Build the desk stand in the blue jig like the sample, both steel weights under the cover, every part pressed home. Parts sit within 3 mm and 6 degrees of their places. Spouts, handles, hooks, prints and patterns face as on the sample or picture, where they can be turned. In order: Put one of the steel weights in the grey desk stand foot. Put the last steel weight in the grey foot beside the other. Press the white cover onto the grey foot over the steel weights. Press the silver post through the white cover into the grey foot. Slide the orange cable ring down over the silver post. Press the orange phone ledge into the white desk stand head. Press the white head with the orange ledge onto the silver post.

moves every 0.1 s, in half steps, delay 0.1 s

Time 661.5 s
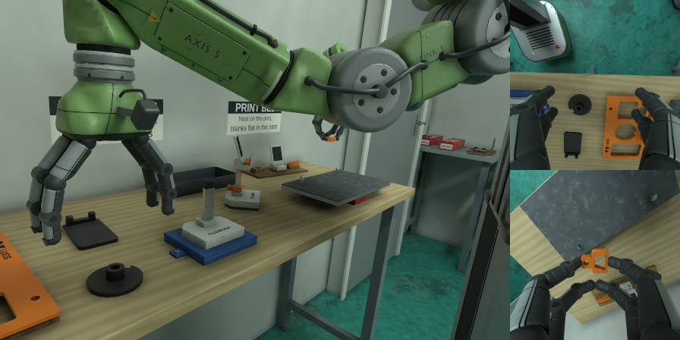C514 R564538539501600501405501468034t519475647i518525647m482507642r482493642e594498473 L464542347500600500432500427118t519567647i518433647m482433647r482567646e537502361

R393482488498462502500
R392482484500462502500
R393482476500462502500
R396480467500460502500
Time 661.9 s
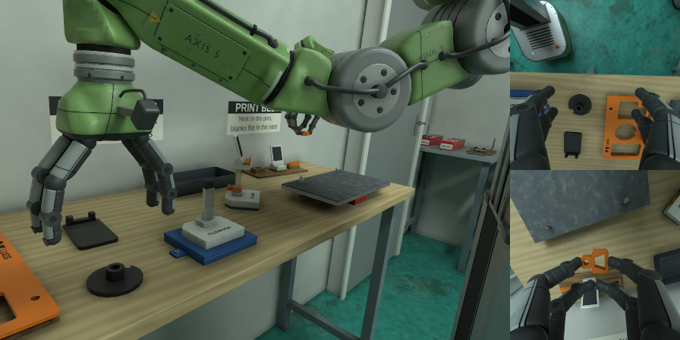C514 R540535536501600500418501443034t519475647i518525647m482507642r482493642e583494478 L464542347500600500432500427118t519567647i518433647m482433647r482567646e537502361

R401480458500458502500
R405480449500456502500
R410478441500456502500
R417478432500456502500 L502498500
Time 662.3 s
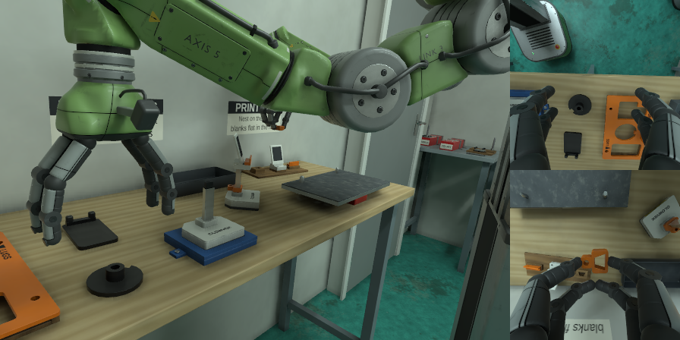C514 R518530527501600500440501420034t519475647i518525647m482507642r482493642e573490478 L464542347500600500432500427118t519567647i518433647m482433647r482567646e537502361

R428480422500456502500
R435480415500456502500
R444480407498456502500
R451480402498458502500
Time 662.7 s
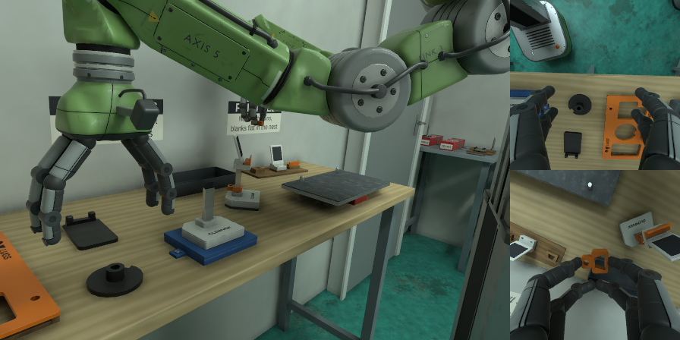C514 R502527510500600501469501405034t519475647i518525647m482507642r482493642e566486472 L464542347500600500432500427118t519567647i518433647m482433647r482567646e537502361

R461482399500460502500
R468482396500462500500
R476482394498464500500
R482484393498464500500
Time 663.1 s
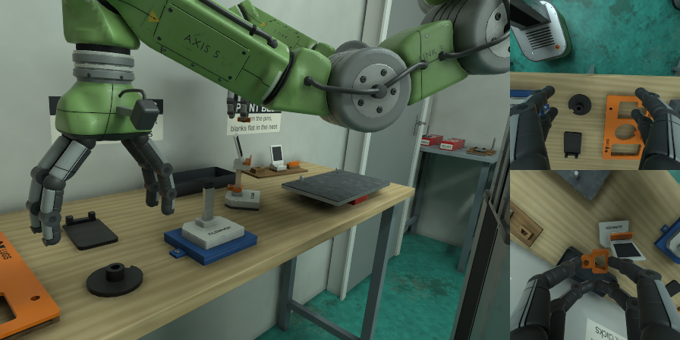C514 R493523487500600501498501400034t519475647i518525647m482507642r482493642e564484464 L464542347500600500432500427118t519567647i518433647m482433647r482567646e537501361

R486484393498464500500
R486484391498464500500
R486484391498466500500
R486484391498466500500
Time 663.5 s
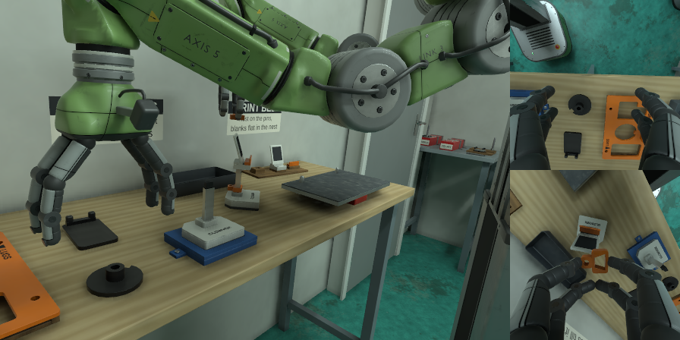C514 R490520467500600501522501402034t519475647i518525647m482507642r482493642e563482457 L464542347500600500432500427118t519567647i518433647m482433647r482567646e537501361

R486484393500464500500
R484484393500464500500
R486486393498466500500
R486492393498466500500
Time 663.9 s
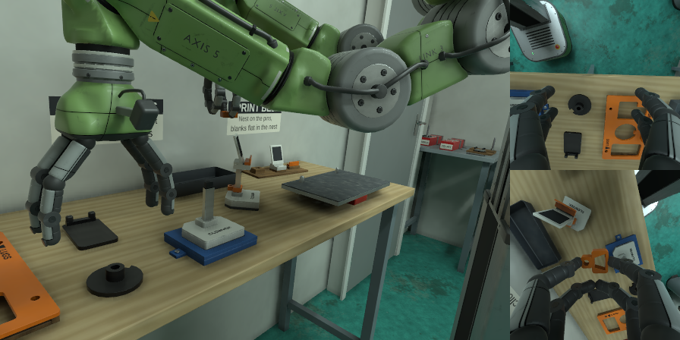C514 R485516440500600501549501413034t519475647i518525647m482507642r482493642e558478446 L464542347500600500432500427118t519567647i518433647m482433647r482567646e537502361

R487510399498466502500
R489534411498470502500
R492560430498478500500
R495578452498484500500
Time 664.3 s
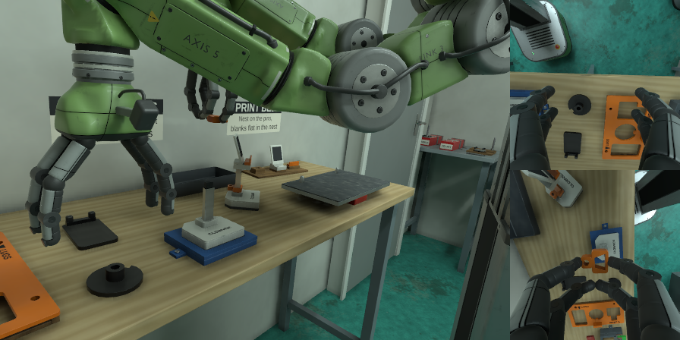C514 R482521419500600501568501427034t519475647i518525647m482507642r482493642e553481437 L464542347500600500432500427118t519567647i518433647m482433647r482567646e537502361

R498588472498490502500
R500586486498494502500
R502568498
R502548502
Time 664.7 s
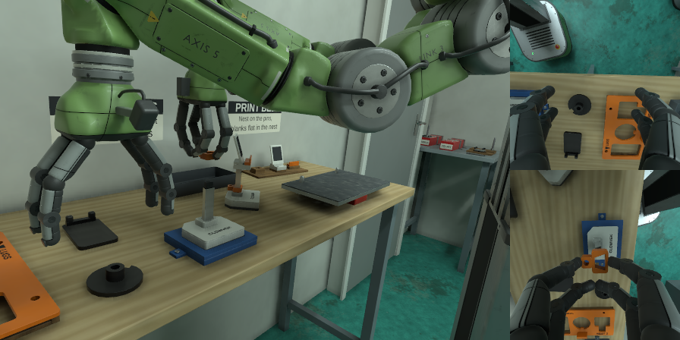C514 R481539413500600501573500432034t519475647i518525647m482507642r482493642e554491436 L464542347500600500432500427118t519567647i518433647m482433647r482567646e537501361

R502524502
R502508502
hold
hold
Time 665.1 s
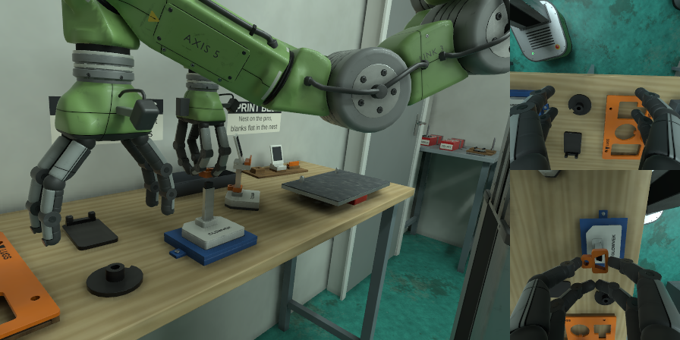C514 R481544413500600500573500432034t519475647i518525647m482507642r482493642e554493436 L464542347500600500432500427118t519567647i518433647m482433647r482567646e537501361

hold
hold
R505496503
hold
hold
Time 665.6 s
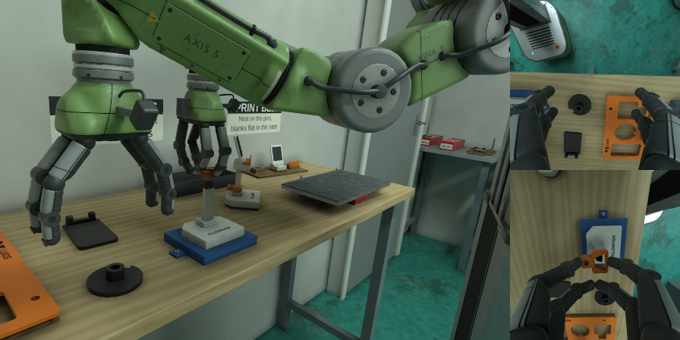C514 R481544413500600500573500432034t519475647i518525647m482507642r482493642e554493436 L464542347500600500432500427118t519567647i518433647m482433647r482567646e537501361

hold
R502498502
hold
Rt500515495i500482495
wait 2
R504502499505500505500
R506504497512500510500
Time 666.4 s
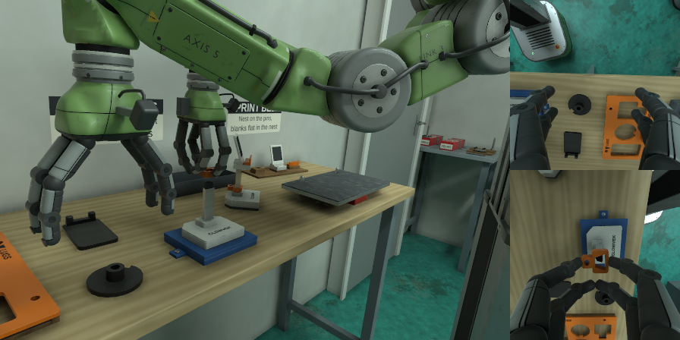C514 R481544413500600500573500432034t519476647i518526647m482507642r482493642e554493436 L464542347500600500432500427118t519567647i518433647m482433647r482567646e537501361

R505504495514500512500
R505502495512500510500
R504506497
R504512499
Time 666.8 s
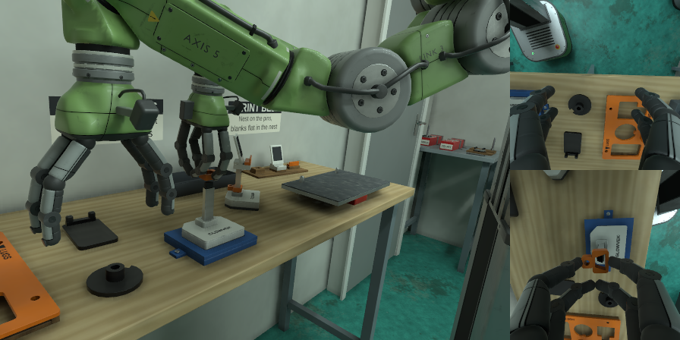C514 R481545413492599509573512433034t519476647i518526647m482507642r482493642e558496434 L464542347500600500432500427118t519567647i518433647m482433647r482567646e537501361

R504514501
R504514501
R504512499
R504510497
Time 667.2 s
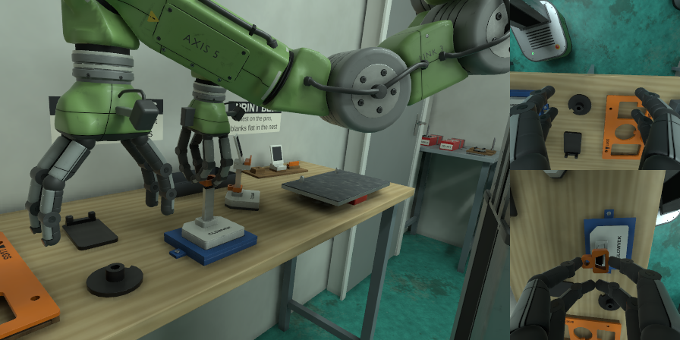C514 R481548413492599509573512432034t519476647i518526647m482507642r482493642e558497434 L464542347500600500432500427118t519567647i518433647m482433647r482567646e537501361

R504508499
R502506502
R499504504498500498500
R497502507495500495500
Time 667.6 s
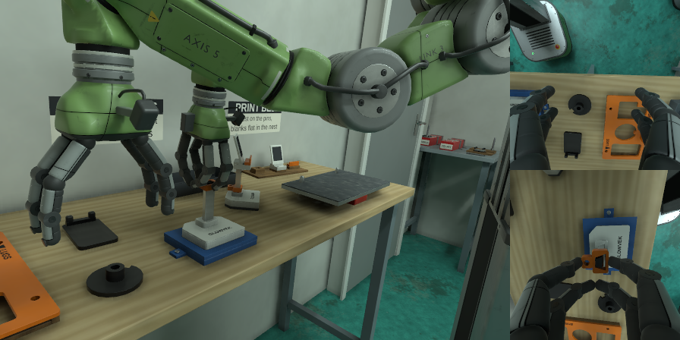C514 R481550412492599509573512432034t519476647i518526647m482507642r482493642e558498434 L464542347500600500432500427118t519567647i518433647m482433647r482567646e537501361

R497502509491500491500
R499502506488500490500
R500506502491500491500
R502508500495500495500
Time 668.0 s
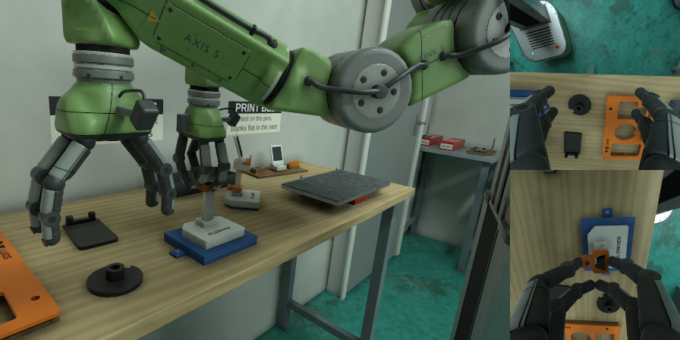C514 R481551413499600503573503432034t519476647i518526647m482507642r482493642e554496436 L464542347500600500432500427118t519567647i518433647m482433647r482567646e537501361

R506516499
R504522499
R504530501
R502534502
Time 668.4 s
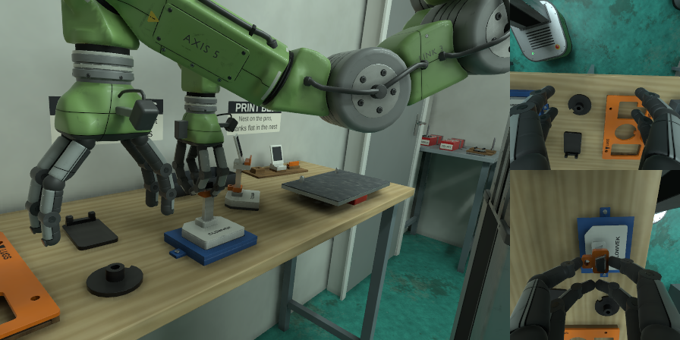C514 R481555413501600502573501432034t519476647i518526647m482507642r482493642e554498436 L464542347500600500432500427118t519567647i518433647m482433647r482567646e537501361

R502534502
R502532502
R504528499
R504524499
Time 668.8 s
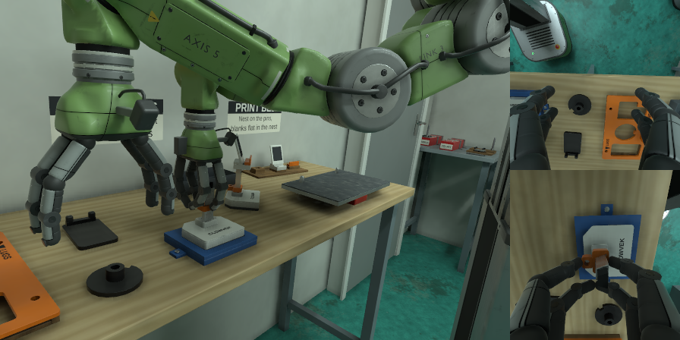C514 R481563413501600502573501432034t519476647i518526647m482507642r482493642e554500436 L464542347500600500432500427118t519567647i518433647m482433647r482567646e537501361

R502516502
R502512502
hold
hold
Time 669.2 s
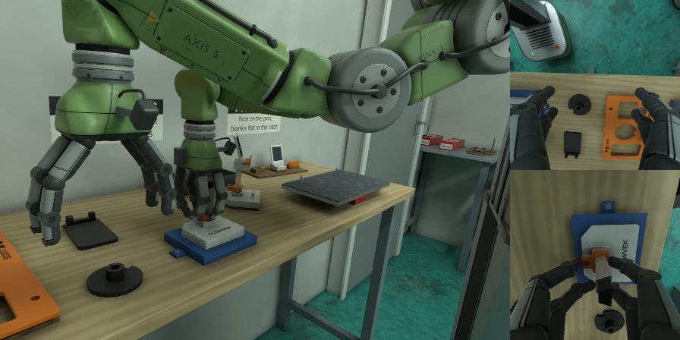C514 R481566413500600502573501432034t519476647i518526647m482507642r482493642e554501436 L464542347500600500432500427118t519567647i518433647m482433647r482567646e537501361

hold
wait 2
R504502499
hold
hold
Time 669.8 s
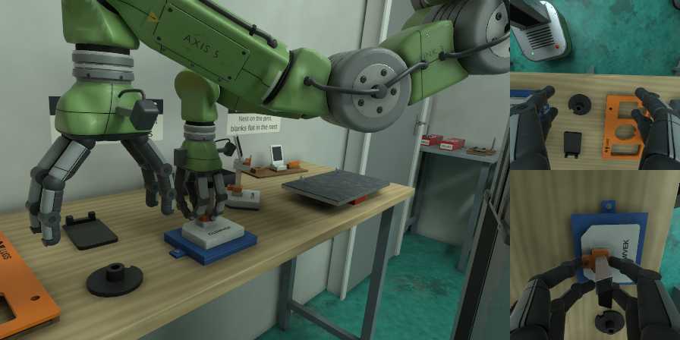C514 R481566413500600502573501432034t519476647i518526647m482507642r482493642e554501436 L464542347500600500432500427118t519567647i518433647m482433647r482567646e537501361

Rt500510497i500485496
Rt500503499i500495499
Rt500499500i500501500m500501500r500499500
Rt500499500m500502500r500498500
Rt500499500i500502500m500503500r500497500
Rt500498500i500502500m500503500r500497500
Rt500495500i500505500m500509502r500491502
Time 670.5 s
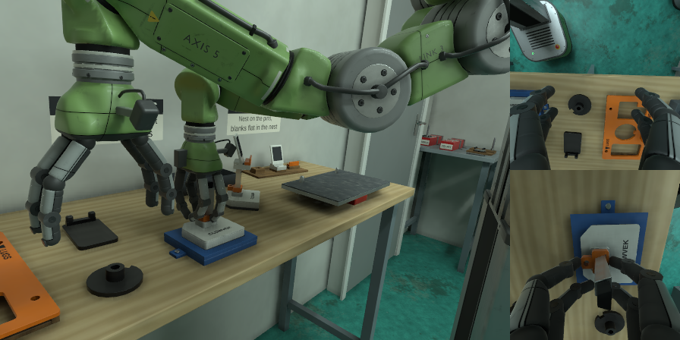C514 R481567413500600502573501432039t519473647i518528647m482509642r482491642e554501436 L464542347500600500432500427118t519567647i518433647m482433647r482567646e537501361

Rt500489500i500510500m500520504r500480504
Rt500492500i500507500m500521504r500479504
Rt500496500i500503500m500517503r500483503
Ri500500499
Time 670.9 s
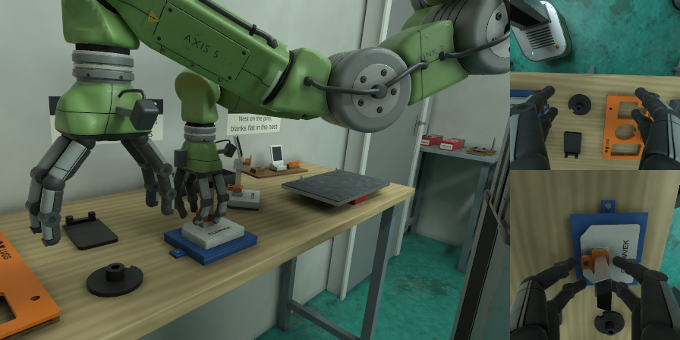C514 R481567413500600502573501432055t519465647i518535647m482525645r482475645e554501436 L464542347500600500432500427118t519567647i518433647m482433647r482567646e537501361

Rm500505500
R502496502t500501500r500498500
R502480502
R504460501m500501500r500499500
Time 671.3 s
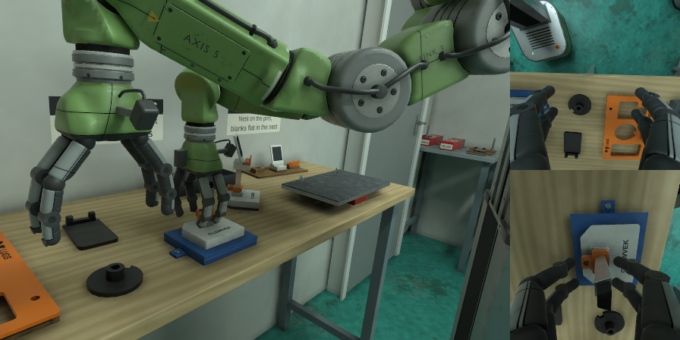C514 R481566413500600502573501432054t519465647i518535646m482534646r482466647e554501436 L464542347500600500432500427118t519567647i518433647m482433647r482567646e537501361

R504436501
R504418499t500497500i500502500m500503500r500497500
R502410500t500494500i500506500m500506500r500493500
R502408502
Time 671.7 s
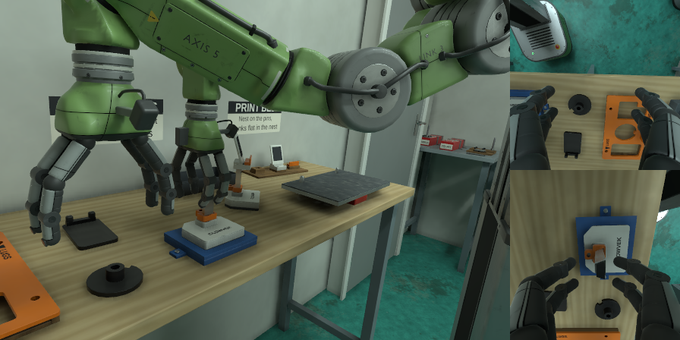C514 R481552413500600501573501432056t519464647i518536646m482536646r482465647e554496436 L464542347500600500432500427118t519567647i518433647m482433647r482567646e537501361

R505408507500496498500
R508408513500494498500
R514408524502490498500
R520412539502484498500
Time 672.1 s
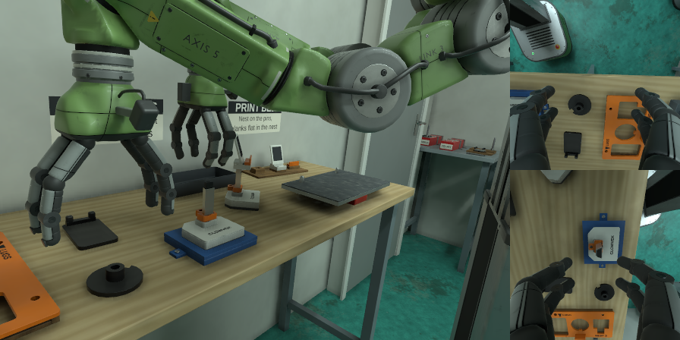C514 R482532415500600501575501434065t519459647i518541646m482540646r482459647e554487437 L464542347500600500432500427118t519567647i518433647m482433647r482567646e537501361

R529428560502476498500
R536448578502466498500
R542474593504460497500
R546494602504458497500
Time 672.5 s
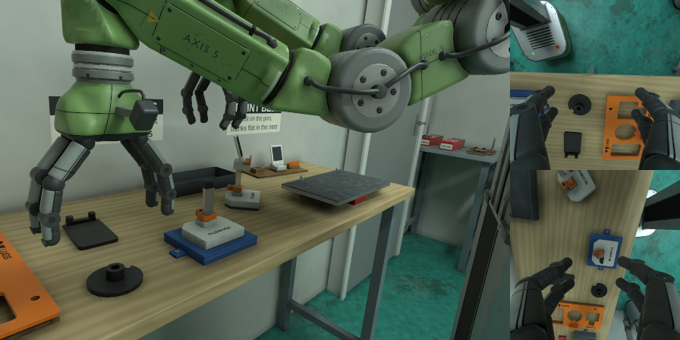C514 R487519428500600502587501451065t519459647i518541646m482540646r482459647e561479444 L464542347500600500432500427118t519567647i518433647m482433647r482567646e537501361

R546506604504456497500
R546510604504454497500e546512536
R546512604506456497500
R546512604506458499500
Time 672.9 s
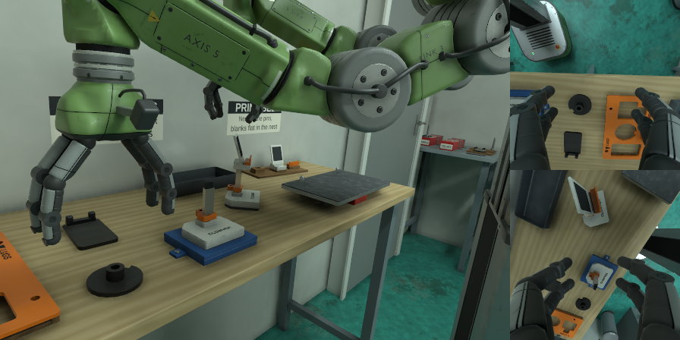C514 R497520450500600504598501481065t519459647i518541646m482540646r482459647e572481451 L464542347500600500432500427118t519567647i518433647m482433647r482567646e537502361

R546510604504460499500
R548510604504462497500
R548510604506464499500
R546510602504468499500
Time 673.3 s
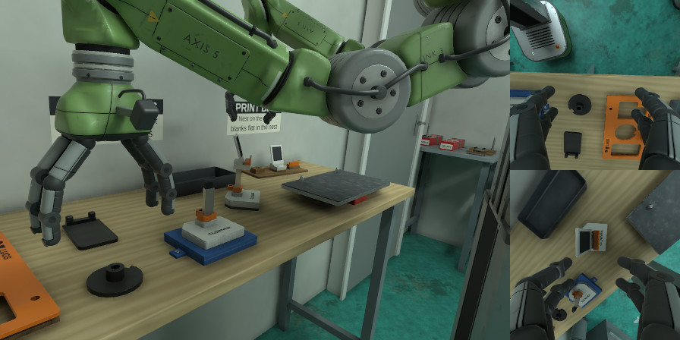C514 R506522472498600506599501510065t519459647i518541646m482540646r482459647e580487457 L464542347500600500432500427118t519567647i518433647m482433647r482567646e537502361

R546510604504470499500
R548510604504472499500
R548510602504474499500
R545510600504476499500
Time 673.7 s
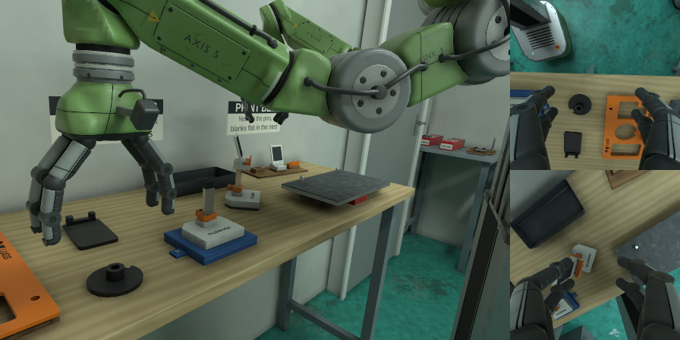C514 R516524494497600507595501532065t519459647i518541646m482540646r482459647e585488461 L464542347500600500432500427118t519567647i518433647m482433647r482567646e537502361

R545510600504480501500
R546508602504482501500
R546508602504482501500
R545508600504484501500
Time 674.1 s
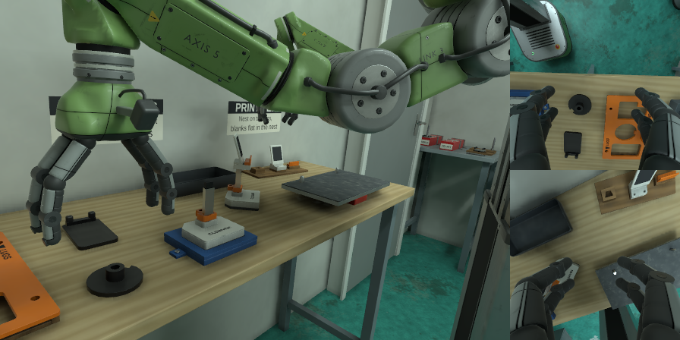C514 R525526516495600508589501546065t519459647i518541646m482540646r482459647e586489467 L464542347500600500432500427118t519567647i518433647m482433647r482567646e537502361

R545510600504486501500
R545508600504488501500
R545508600504490501500
R543508601504492501500
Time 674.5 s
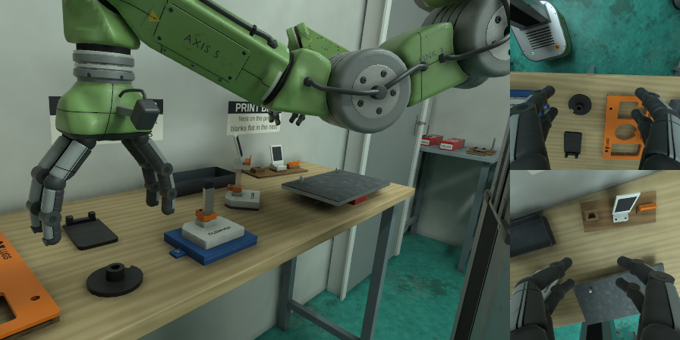C514 R533528535493599509584501554065t519459647i518541646m482540646r482459647e586488474 L464542347500600500432500427118t519567647i518433647m482433647r482567646e537502361

R543508601504494501500
R545510600504494501500
R545516598504494501500
R540524593504496501500
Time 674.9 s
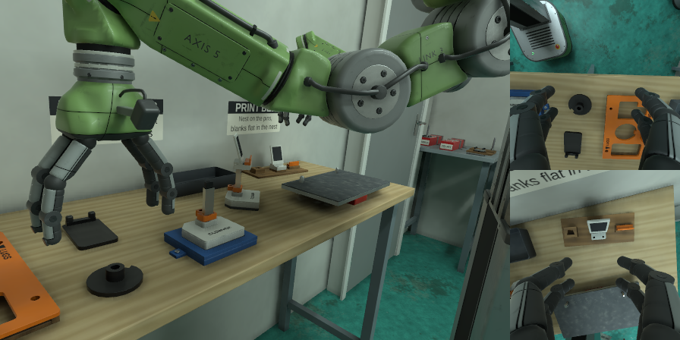C514 R544531560491599510581501559065t519459647i518541646m482540646r482459647e585487489 L464542347500600500432500427118t519567647i518433647m482433647r482567646e537502361

R537540583504498501500
R531558572504498501500
R524574553504498501500
R516584538
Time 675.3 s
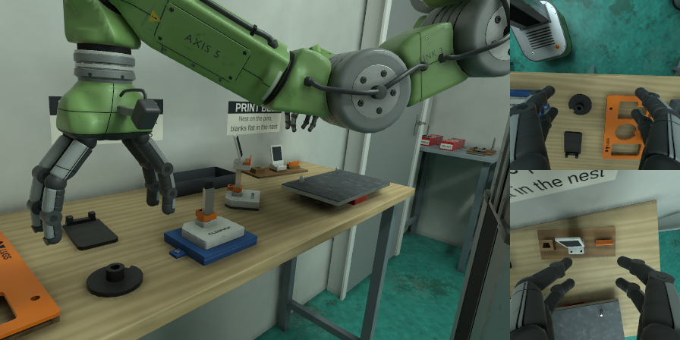C514 R551541578490599511579501561066t519459647i518541646m482540646r482459647e586489500 L465542347500600500432500427118t519567647i518433647m482433647r482567646e537502361

R510586523 L502500498
R506584511502498502500
R500568502
R498546498502500500500
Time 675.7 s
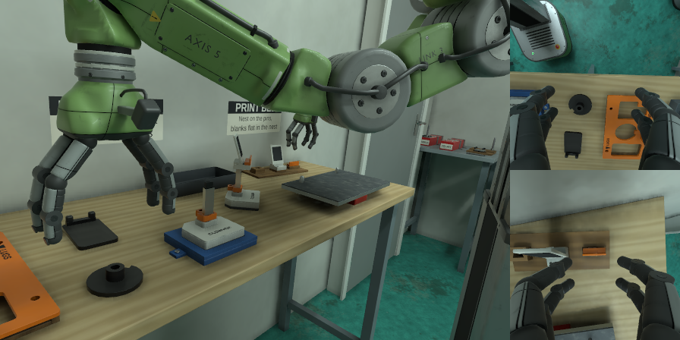C514 R554559583490599512578501562066t519459647i518541646m482540646r482459647e586494503 L465542347500600500432500427118t519567647i518433647m482433647r482567646e537502361

R497524496
hold
hold
hold
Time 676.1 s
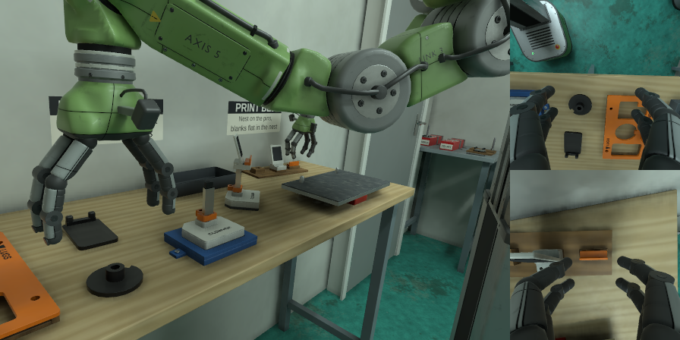C514 R553564583490599512578500562066t519459647i518541646m482540646r482459647e586495503 L465542347500600500432500427118t519567647i518433647m482433647r482567646e537502361

hold
hold
hold
R499498496
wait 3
